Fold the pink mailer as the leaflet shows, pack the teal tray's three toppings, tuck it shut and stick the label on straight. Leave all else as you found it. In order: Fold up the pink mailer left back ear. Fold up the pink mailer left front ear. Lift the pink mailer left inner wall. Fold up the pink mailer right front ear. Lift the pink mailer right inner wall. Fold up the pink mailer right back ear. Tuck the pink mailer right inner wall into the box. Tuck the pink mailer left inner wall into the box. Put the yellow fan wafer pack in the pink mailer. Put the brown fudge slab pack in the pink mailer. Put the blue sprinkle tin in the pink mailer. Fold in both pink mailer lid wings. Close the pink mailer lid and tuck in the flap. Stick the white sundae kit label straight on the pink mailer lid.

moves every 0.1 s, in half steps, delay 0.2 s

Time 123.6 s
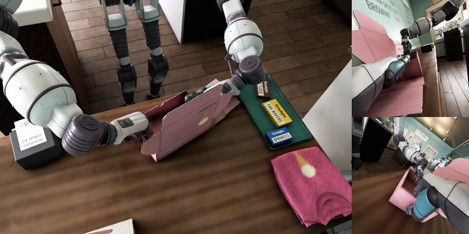C557 R482699357525597508579475557000t523546652i524570654m509557576e372631408 L530712396450586491557541571033t566370593i537323619m506311625e568675527

Rt501523491i504475489 L520418522498490494500t504501499m500499500
Rm500499502 L529418538497486493500t503500498
L532422545497484493500t505499497
Rt500522491 L532422545498484494500t504500498
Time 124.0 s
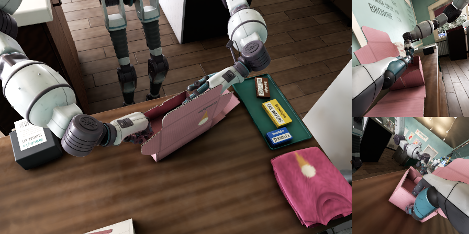C557 R482699356525597507579476557000t524547652i529570655m509557577e372631408 L534697401455588486554539575035t568372594i537323619m506310626e574673536

L530422542498484494500t502500499
L530422542497484493500
L531424543497484493500e526480556
L525436535498486494500
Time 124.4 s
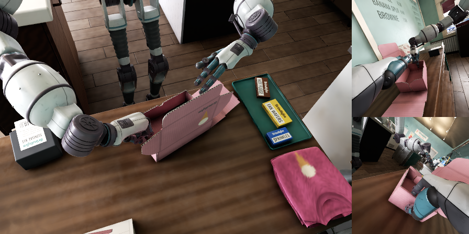C557 R482699356525597507579476557000t525547652i530570655m509557577e372631408 L541679410462590479546538580035t572372592i537323619m506310626e582668549

L513468516
hold
L500506496
hold
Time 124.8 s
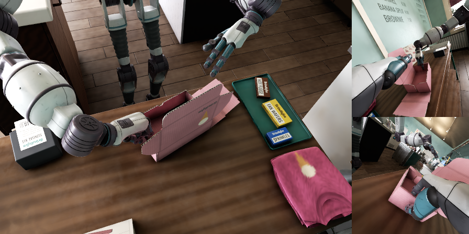C557 R482699356525597507579476557000t525547652i530570655m509557577e372631408 L545670415466591475542538582035t572372592i537323619m506310626e585666555

hold
hold
L501504493
hold
L501504493
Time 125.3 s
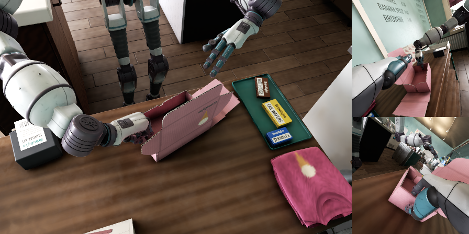C557 R482699356525597507579476557000t525547652i530570655m509557577e372631408 L545670415466591475542538582035t572372592i537323619m506310626e585666554

hold
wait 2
Lt507504502i498503504m500503503
Lt524526516i493513515m499533523
Lt524561538i488531526m500598522
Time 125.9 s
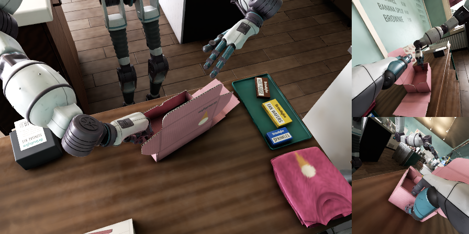C557 R482699356525597507579476557000t525547652i530570655m509557577e372631408 L545670415466591475542538582035t572372592i537323619m506310626e585666554

Lt494592553i488541527m502623475
Lt441606545i492530517m503586444
Lt428582521i497516506m502532453
Lt449544503
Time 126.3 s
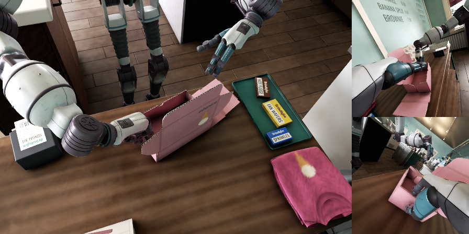C557 R482699356525597507579476557000t525547652i530570655m509557577e372631408 L545670415466591475542538582032t588449641i524362650m507432628e585666554

Lt479518496m501502492
Lt492506498i499500500
Lm500500497
hold
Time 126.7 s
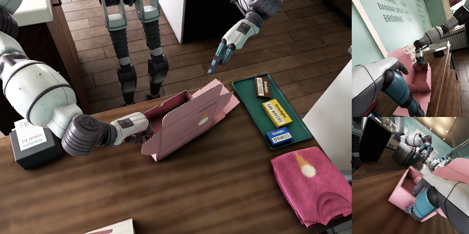C557 R482699356525597507579476557000t525547652i530570655m509557577e372631408 L545670415466591475542538582083t524512653i522371652m508445595e585666554

hold
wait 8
L510510502501494502500t501499500i500509502
L519518505500488504500t500495501i500513502
L523522508500486504500t500492501i500514501
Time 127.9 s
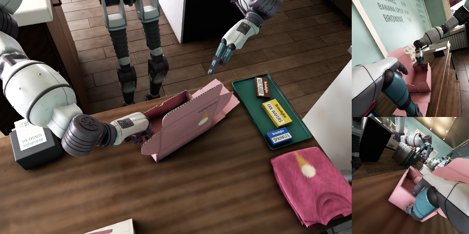C557 R482699356525597507579476557000t525547652i530570655m509557577e372631408 L545671415466591475541538583083t521513652i521373653m508445593e585666555

L523522508500486504500t500490501i500511501
L523522508502486504500t500490500i500510500
L523522508502486504500t500490500i500510500
L523520508500486504500t500490500i500511500
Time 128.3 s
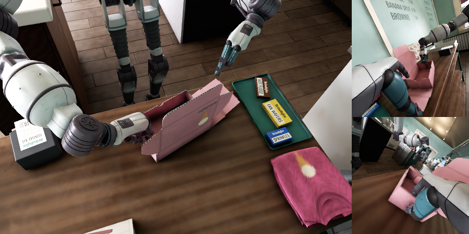C557 R482699356525597507579476557000t525547652i530570655m509557577e372631408 L550675418465589471531540586063t521501653i521391655m508445593e582667562

L523522508500486504500t500490500i500505500
L523522508500486504500t500489500i500505500
L520522507500486504500t500489500i500504500
L520524507502486504500t500498500i500504500m500500499
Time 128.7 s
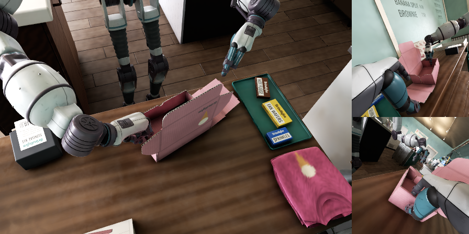C557 R482699356525597507579476557000t525547652i530570655m509557577e372631408 L555679420465588467520541589045t521488653i521400655m508445593e579668569

L523522508501486502500t500491500i501514499m500500497
L523522508502486504500t500499500i500501500m501500500
L523522508500486504500t500499500i500499500m500500501
L520522507500486504500t500501500i499494500
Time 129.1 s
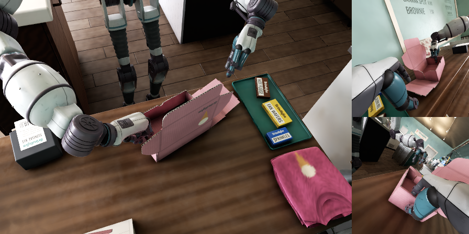C557 R482699356525597507579476557000t525547652i530570655m509557577e372631408 L560683422466587464510541591032t521480653i522410654m509446591e576670574

L520524507500486504500t500499500
L517526504502488504500
L512530504502488504500e469516513
L506532498500490504500
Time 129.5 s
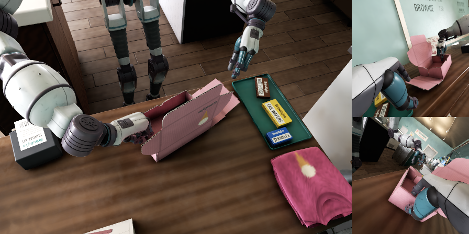C557 R482699356525597507579476557000t525547652i530570655m509557577e372631408 L564687424467586461499541591036t521481653i521404654m508446593e571671579

L498534494500492504500
L494532492502494504500
L492532492502494506500
L492532492502494506500
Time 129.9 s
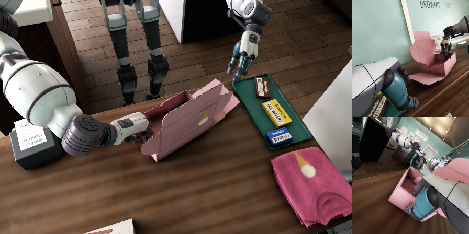C557 R482699356525597507579476557000t525547652i530570655m509557577e372631408 L564693424466585459492541591035t521481653i521404654m508446593e565675580

L492530492502494504500
L486520486502494504500
L477512481502494504500
L474506478502494506500
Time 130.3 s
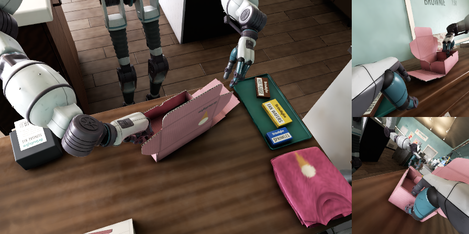C557 R482699356525597507579476557000t525547652i530570655m509557577e372631408 L561699422465584458487540591035t521481653i521404654m508446593e560677579

L474502478502494504500
L474486478502498499500
L474468478502502495500
L475458476503504492500e492510466
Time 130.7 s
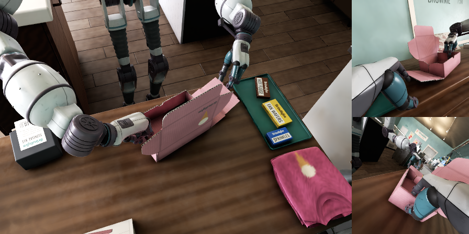C557 R482699356525597507579476557000t525547652i530570655m509557577e372631408 L555698419465583458483539591035t521481653i521404654m508446593e554681575

L470460476505504491500
L470460476505504491500
L473460477504506490500i500500501
L472464470501516487500
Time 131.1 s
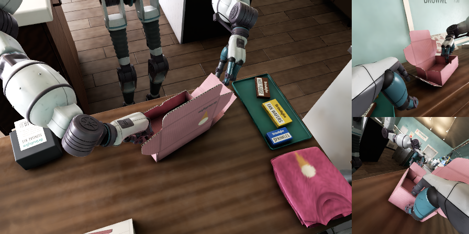C557 R482699356525597507579476557000t525547652i530570655m509557577e372631408 L550689415469586460487538592035t521481653i521404654m508446593e553683568

L469472467499526481500
L470476465498532479500
L468478466497534482500
L470484465494532485500
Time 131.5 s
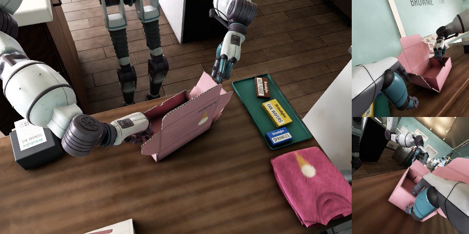C557 R482699356525597507579476557000t525547652i530570655m509557577e372631408 L544682409474590464507539592035t521480653i521404655m508446593e562680558

L470492465492532486500i501500499
L472496464491532489500e533482454
L475496465492532490500e528482452
L481502471494530490500
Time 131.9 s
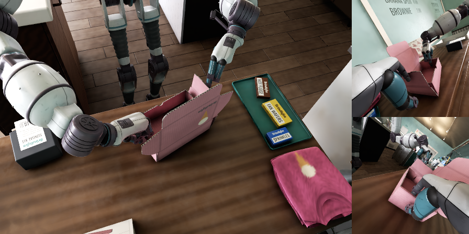C557 R482699356525597507579476557000t525547652i530570655m509557577e372631408 L537679402476590465533542585035t521480653i522405654m508446593e571676548

L490506476494530490500
L494508481492530490500
L496508480492528490500i499499500
L495508478494528490500
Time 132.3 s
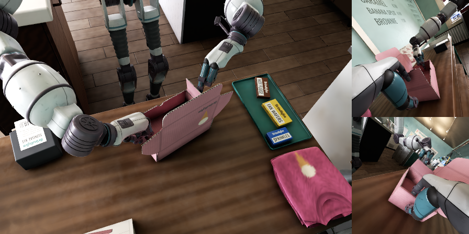C557 R482699356525597507579476557000t525547652i530570655m509557577e372631408 L534679397476590465554543572035t521480653i522404654m508445593e577671540

L491510478494528492500
L485518474494526492500i500498501
L477528471497520493500
L478532474500512494500
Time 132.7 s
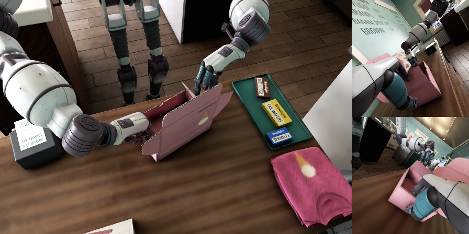C557 R482699356525597507579476557000t525547652i530570655m509557577e372631408 L532681393475590464570542557035t521480653i521405654m508446593e580668532

L482532482502504495500i500497500
L486528486505500496500
L489526489503500497500
L494518492501500497500
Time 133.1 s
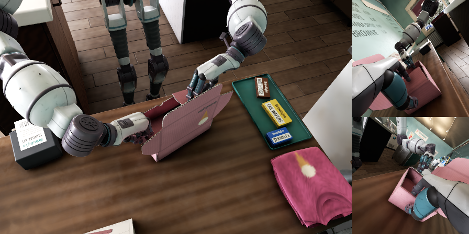C557 R482699356525597507579476557000t525547652i530570655m509557577e372631408 L528686390477591466575539554035t521480653i521403655m508445593e578669527

hold
hold
Li499500500
L502504495502500499500i499501500
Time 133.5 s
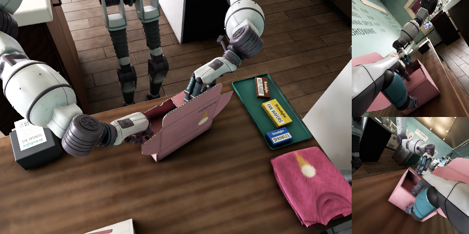C557 R482699356525597507579476557000t525547652i530570655m509557577e372631408 L527688389477591467575538554036t521480653i521402655m508445593e577669527

Lt500498500i500501500
L496502491505502507500t500495500i501505500
L492500486507506512500
L493504488504504514500t500496500i501505500
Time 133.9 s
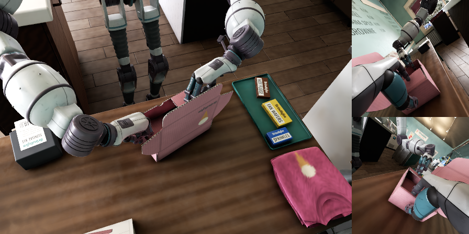C557 R482699356525597507579476557000t525547652i530570655m509557577e372631408 L527688389476592468575539554034t521478653i521403655m508446593e577669526

L496510491499502509500t500496500i500505500
L498516494503500497500i500505500
L498520494511500485500t500496500i500505500
L498524494516500480500t500501500i501505500
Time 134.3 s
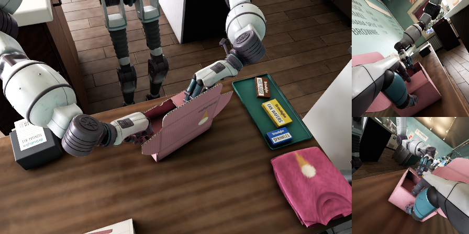C557 R482699356525597507579476557000t525547652i530570655m509557577e372631408 L526689388470591470574542553027t521474653i522408655m508446593e576669523

L498526494517500478500i501506500
L498526496518500475500t500499500i500502500
L501524497519500473500t501493499i501505499m500500499
L502524499520500474500m500500497
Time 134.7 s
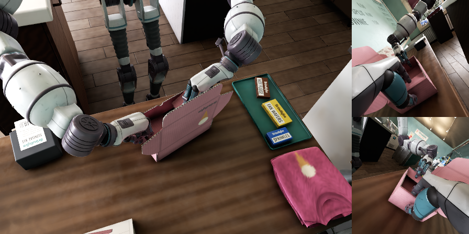C557 R482699356525597507579476557000t525547652i530570655m509557577e372631408 L526693388486597481579523556025t521474653i522412655m508446593e578666517

L504522498519500477500t500494499i500505499
L504518498516500480500i500504500m500500498
L506514500512500482500m500500498
L506510500508500488500t500498500i500504500
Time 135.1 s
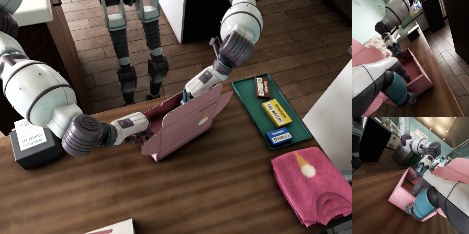C557 R482699356525597507579476557000t525547652i530570655m509557577e372631408 L527697389502600493581502558015t522466652i523416654m508446590e579662510

L509508501506500493500t500497500
L509508501505500496500t500497500i501504499
L508510499503500497500t500497500i501505499
L508510499
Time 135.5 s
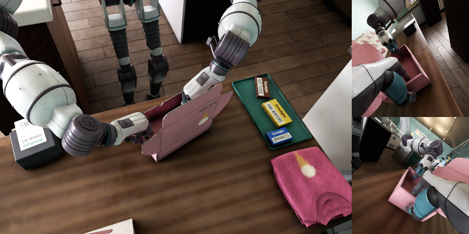C557 R482699356525597507579476557000t525547652i530570655m509557577e372631408 L528698390509600497581494558012t522463652i523416655m508445587e580660507

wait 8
L506512500
L506512500501500502500
L509510501495500509500
L512508502490500517500
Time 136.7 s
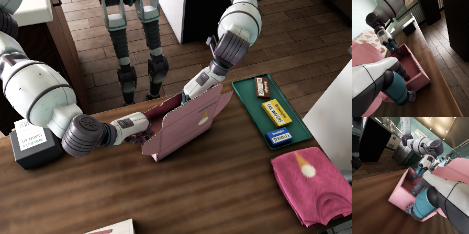C557 R482699356525597507579476557000t525547652i530570655m509557578e372631408 L528698390510599497581494558011t522462652i523416654m508445587e580660507

L512506504486500523500
L512504502484500524500t500499500i501506499
L510504502484500524500i501507499
L509504501484500524500t500498499i501508498m500501500
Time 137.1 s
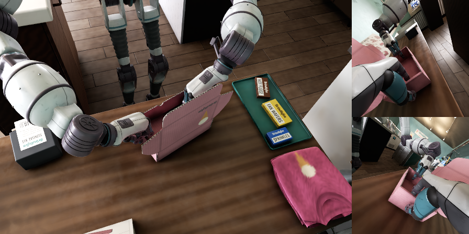C557 R482699356525597507579476557000t525547652i530570655m509557577e372631408 L529697390497599489581508558011t522462652i523416655m508445587e580663515

L509502501484500524500t500496499i501509498
L509502501484498524500t500496499i501510498m500500499
L509500501484498524500t500496499i501510498
L509500501485500521500t500496499i501511498m500500499
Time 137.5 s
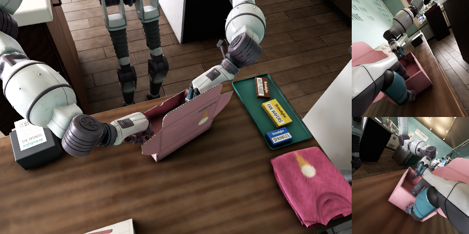C557 R482699356525597507579476557000t525547652i530570655m509557577e372631408 L529697390481596478578528555006t522458652i523418654m508446587e578667523

L508500499490500513500t500496499i501512497m500500499
L506502500496500506500t500495499i502513497m500500498
Lt500494499i502514497
Lt500493498i502515496
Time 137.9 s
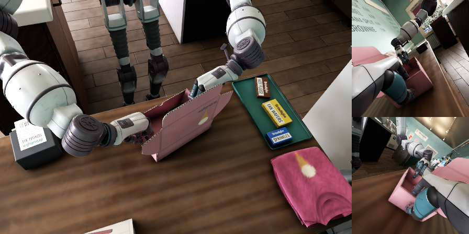C557 R482699356525597507579476557000t525547652i530570655m509557577e372631408 L529697390470591470574541552002t522456651i523420655m509446586e576670527

L506502498502498499500t501491498i503517495m500500499
L503502497509498490500t501490497i503518494
L502502495515500479500t501490497i503519494m500500499
L500506494519500473500t501489496i503520494m500500499
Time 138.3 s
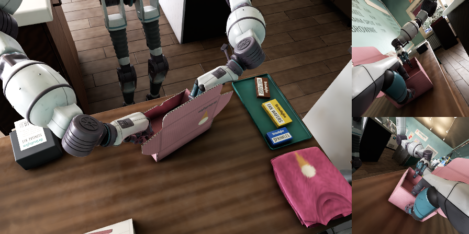C557 R483699356525597507579476557000t525547652i530570655m509557578e372631408 L529697390471591471574540553001t522454651i524420655m509446584e577669526

L500508494519500473500t501488496i503520494m500499498
L500512494521500472500t501486496i503521494
L500514496523500471500t501485495i503521493
L500518496523500471500t501484494m500500499
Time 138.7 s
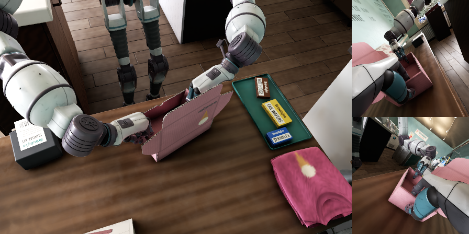C557 R483699356525597507579476557000t525547652i530570655m509557578e372631408 L528697390489598483580519557001t522455652i523421654m509445582e580664517

L502520495520500474500t502483493i504522493
L508520499509500490500t501482493i504523493m500500499
R498530501 L512518504495500509500t501480493m500500499
L515516505488500518500t501478492i504523492m500500499
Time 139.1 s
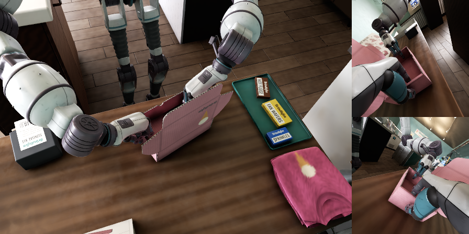C557 R482699356525597507579475557000t525547652i530570655m509557578e372631408 L527696389506600495581498558003t523457652i524424653m509445581e581660509

L515514505486500519500
L512514504486500519500t501478492i504526491m500500499
L512512504487500521500
L512510502485500521500
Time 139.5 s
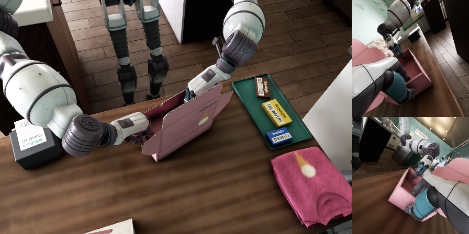C557 R483699356525597507579475557000t525547652i530570655m509557577e372631408 L528696390492599485580515558001t523455652i524422654m509445580e581664517

L511508500485500521500
L511506500485500521500t502481492i505529489m500499499
L509504501485500521500
L508502499491500515500t502483493
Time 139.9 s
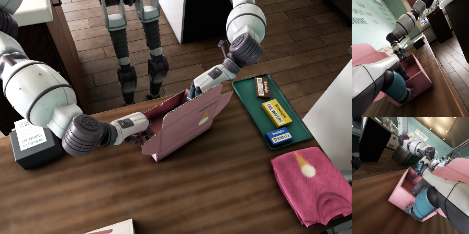C557 R483699356525597507579476557000t525547652i530570655m509557578e372631408 L529697390477594475577533555000t522453651i523420655m509445580e579668525

L506500498496500506500
L505500496
hold
L503502497500500500500
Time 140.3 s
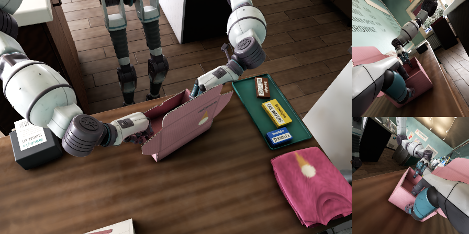C557 R483699356525597507579476557000t525547652i530570655m509557577e372631408 L529697390470591471574541553000t522452651i523420655m509444579e577669527

L500502496507500491500
L500502494514500481500
L497506493518500475500
L497508493519500473500
